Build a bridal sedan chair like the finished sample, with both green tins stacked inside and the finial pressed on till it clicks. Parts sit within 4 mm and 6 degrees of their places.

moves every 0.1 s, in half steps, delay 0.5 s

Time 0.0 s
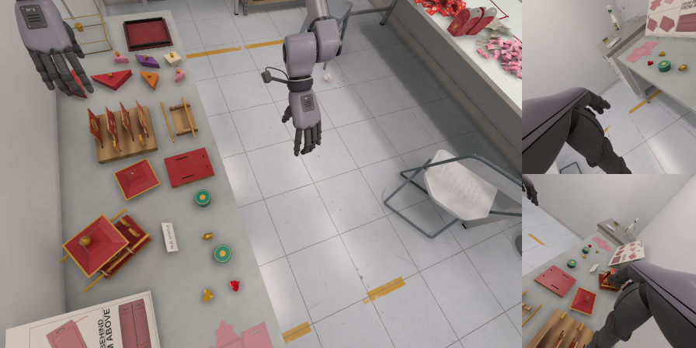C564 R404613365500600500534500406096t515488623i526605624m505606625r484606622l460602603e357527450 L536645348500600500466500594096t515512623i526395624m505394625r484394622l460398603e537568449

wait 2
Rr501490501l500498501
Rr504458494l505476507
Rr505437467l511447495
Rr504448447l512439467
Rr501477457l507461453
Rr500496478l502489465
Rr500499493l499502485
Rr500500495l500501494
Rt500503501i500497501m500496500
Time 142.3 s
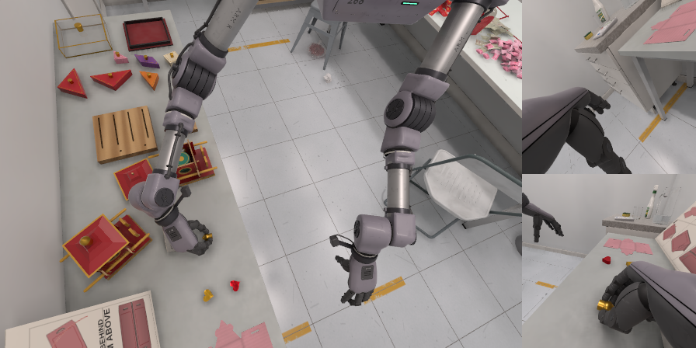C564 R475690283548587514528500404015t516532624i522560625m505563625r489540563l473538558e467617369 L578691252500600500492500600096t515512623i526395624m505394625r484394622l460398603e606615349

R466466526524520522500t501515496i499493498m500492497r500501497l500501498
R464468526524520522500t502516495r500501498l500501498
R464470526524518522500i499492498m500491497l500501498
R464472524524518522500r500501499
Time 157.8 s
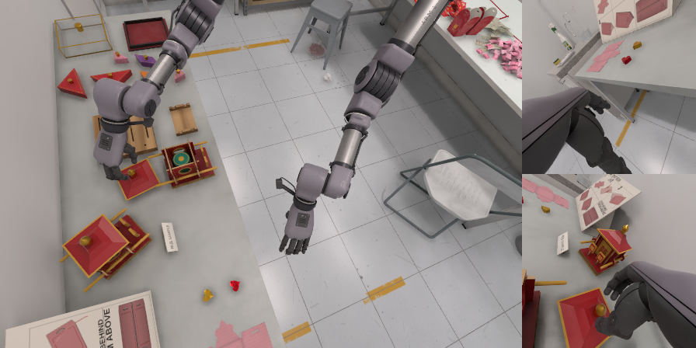C564 R414674330500600500466500406036t515522625i523573625m505572626r489540566l473537559e462617423 L538691288500600500518500598096t515512623i526395624m505394625r484394622l460398603e589615374

Rt501510497i500495498m500495497r500500497l500500498
Rt501514496i499493498m500492497
Rt501513496r500500497l500500497
R497498499t501513496i499493498m500492497r500500497
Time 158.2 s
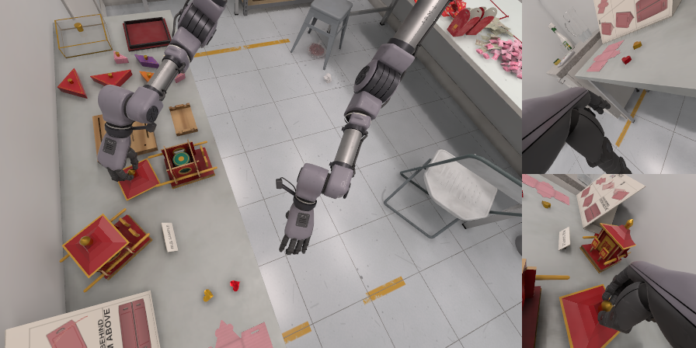C564 R414678330500600500466500406019t515530625i522563626m505563626r489540566l473537559e464618422 L538691288500600500518500598096t515512623i526395624m505394625r484394622l460398603e589615374

R495486497t501514495l500500498
R492474496r500500497l500500498
R492474494t501515496i499493498m500492497r500501497l500500498
R491480492i499492498m500491497l500500498
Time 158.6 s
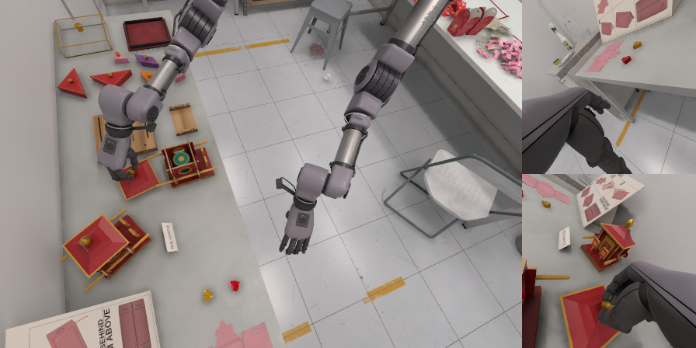C564 R414678330500600500466500406015t515532624i522562625m505562625r489540563l473537557e464618422 L538691288500600500518500598096t515512623i526395624m505394625r484394622l460398603e589615374

R492486494r500501498l500501498
R492490496t501515495r500501498l500501498
hold
R499498498t501512496i500495498m500494497r500501499l500501499
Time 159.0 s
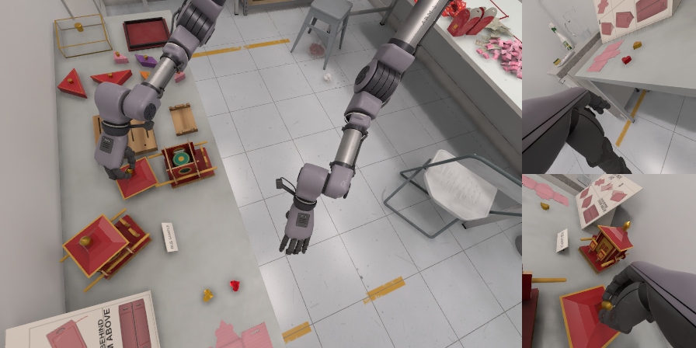C564 R413674330500600500466500406015t515532624i522561625m505562625r489540559l473537555e462617422 L538691288500600500518500598096t515512623i526395624m505394625r484394622l460398603e589615374

Rt501510497m500495498r500501499l500501499
Rt500509498i500496499
Rt501512496i500495498m500493497l500501499
Rt501515495i499493498m500492496
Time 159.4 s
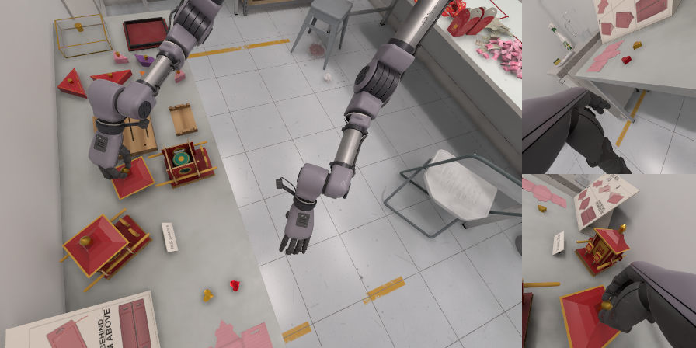C564 R412672329500600500466500406014t515532624i522561625m505562626r488542557l473538552e461616421 L538691288500600500518500598096t515512623i526395624m505394625r484394622l460398603e589615374

hold
hold
Rt501515495
hold
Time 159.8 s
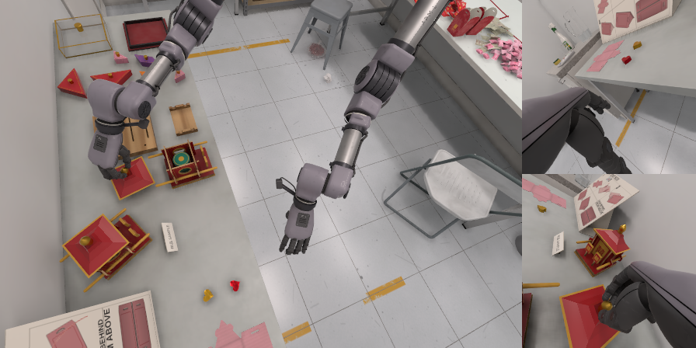C564 R412672329500600500466500406015t515532624i522561625m505562626r488543556l472539551e462616421 L538691288500600500518500598096t515512623i526395624m505394625r484394622l460398603e589615374

R499498498
Rm500491497
hold
hold
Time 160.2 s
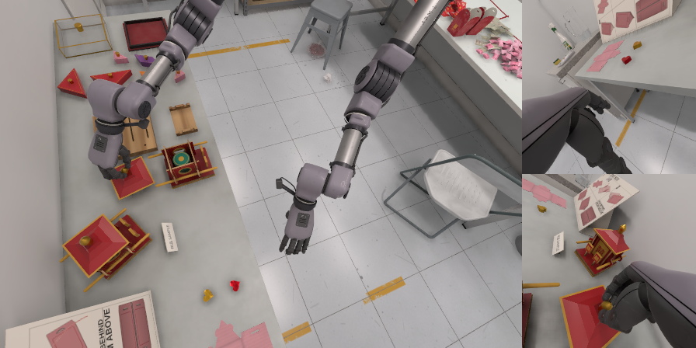C564 R412672329500600500466500406014t515532624i522561625m505562625r488543556l472540551e462616421 L538691288500600500518500598096t515512623i526395624m505394625r484394622l460398603e589615374

hold
R500500500
R504486501
R509458503500502500500
R512428505
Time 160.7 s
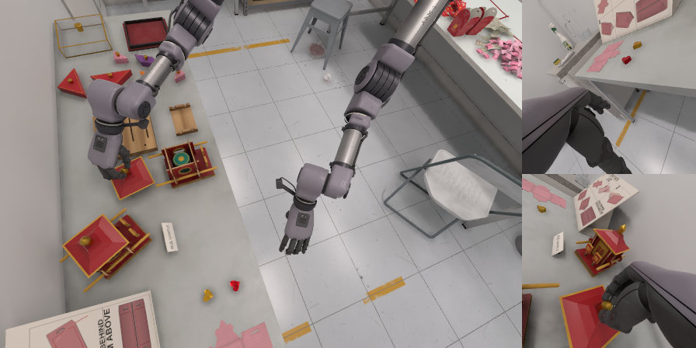C564 R412672329500600500466500406014t515532624i522561625m505562626r488543556l472540551e462616420 L538691288500600500518500598096t515512623i526395624m505394625r484394622l460398603e589615374

R516406505500502500500
R535408512500504500500
R559426521500508500500
R583458528500510500500
R598482532500512500500
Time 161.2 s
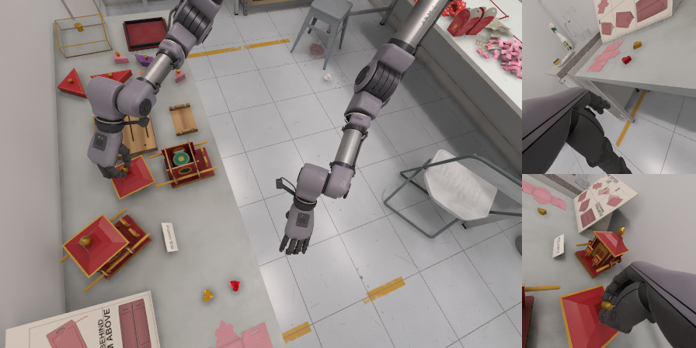C564 R413668329500600500465500406014t515532624i522561625m505562626r488543556l472540551e461616422 L538691288500600500518500598096t515512623i526395624m505394625r484394622l460398603e589615374

R603500534498514501500
R603512534498514501500
R592516531500512500500
R573514525500510500500
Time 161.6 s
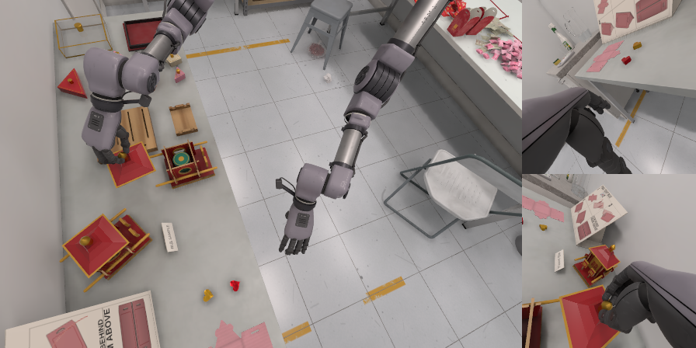C564 R422649332499600499461499408014t515532624i522561625m505562626r488543556l472540551e458615433 L537691288500600500518500598096t515512623i526395624m505394625r484394622l460398603e589615374

R542510514
R518506505
Rt501514496m500492496
hold
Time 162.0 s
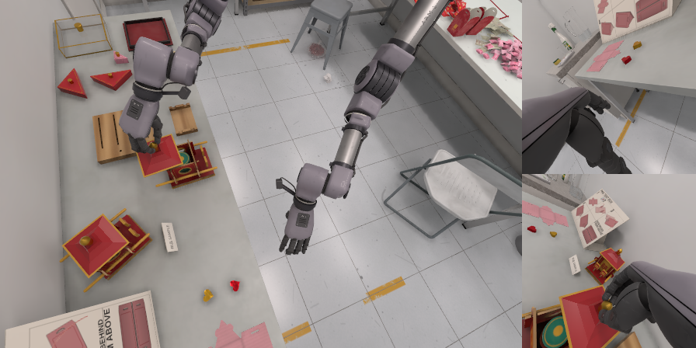C564 R444649339498600498452497412014t515532624i522561625m505562626r488543556l472540551e474625439 L538691288500600500518500598096t515512623i526395624m505394625r484394622l460398603e589615374

hold
hold
hold
R498502501501502497500
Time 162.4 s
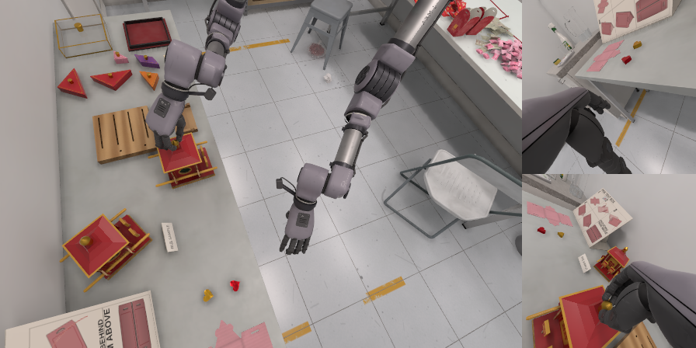C564 R452651342498600498449497414014t515532624i522561625m505562626r488543556l472540551e482629440 L538692288500600500518500598096t515512623i526395624m505394625r484394622l460398603e589615374

R498506501501502496500
R497508499
R500508500
R500508500
